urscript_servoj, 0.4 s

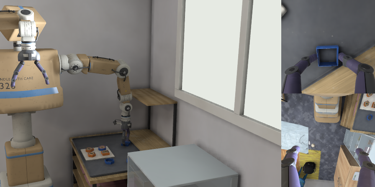R joints 145 -16 -98 72 -84 57 88, 283 25 513, 0 0 -100, 0 100 0, 126, tips 0 -74 146, 0 74 147. L joints -18 87 -89 80 18 6 51, -49 631 23, 0 0 -100, -75 66 0, 46, tips 0 31 146, 0 -32 147. Torso joints 592. Base. Camera 1780 -155 781, -88 43 -21, 43 90 1
servoj([2.5269, -0.2809, -1.7106, 1.2644, -1.4692, 0.9926, 1.5311]) # right
rq_move(0) # right
set_thumb([0.000, -0.074, 0.146]) # right
set_index([0.000, 0.074, 0.147]) # right
servoj([-0.3210, 1.5182, -1.5585, 1.4042, 0.3220, 0.1044, 0.8862]) # left
rq_move(161) # left
set_thumb([0.000, 0.031, 0.146]) # left
set_index([0.000, -0.032, 0.147]) # left
set_torso([0.592])
set_base([0.000, 0.000, 0.0000])

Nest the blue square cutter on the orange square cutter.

servoj([2.5266, -0.2801, -1.7104, 1.2653, -1.4692, 0.9920, 1.5312]) # right
servoj([-0.3377, 1.6460, -1.5654, 1.5881, 0.3443, 0.0492, 0.8140]) # left
rq_move(196) # left
set_thumb([0.000, 0.022, 0.144]) # left
set_index([0.000, -0.018, 0.144]) # left
set_base([0.000, 0.000, -0.0003])
